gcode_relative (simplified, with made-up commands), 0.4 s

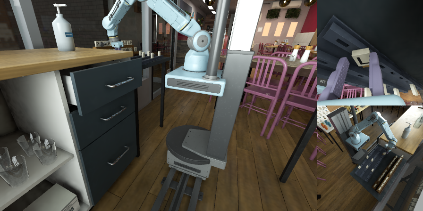R 616 69 858, -8 -18 -98, 91 -42 0, 37. Base. Camera -127 988 982, 37 -83 -42, -91 -42 3

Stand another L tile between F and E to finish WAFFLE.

G91 G1 X-0.6 Y0.4 Z-6.8 A-0.1 B0.3 C0.0 S36.8
